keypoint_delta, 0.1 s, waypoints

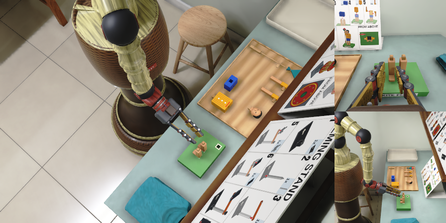R -63 1443 536, 68 44 -58, -64 -2 -77, 26. Base. Camera 1541, -11 91 41, 99 12 0

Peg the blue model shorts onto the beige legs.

R490460530526501531474499469 B501500500
